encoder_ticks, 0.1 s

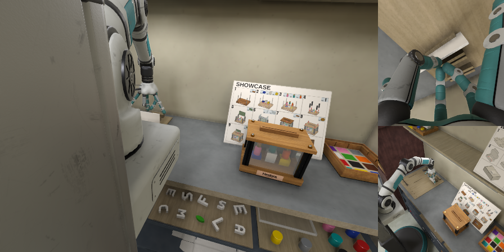R joints -20 64 61 0 56 20, 709 239 105, 0 0 -100, 100 1 0, 4, tips 0 -11 142, 103 -33 137, 7 7 143, -7 7 143, -103 -33 137. Torso joints 824. Base. Camera -133 -192 486, 86 20 -46, 25 -97 6
1818,2771,2739,2046,2683,2274,4,0,-11,142,103,-33,137,7,7,143,-7,7,143,-103,-33,137,824,0,0,2048

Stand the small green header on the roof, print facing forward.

1819,2800,2730,2046,2660,2274,6,0,-12,142,99,-32,140,6,8,143,-6,8,143,-99,-32,140,824,0,0,2048
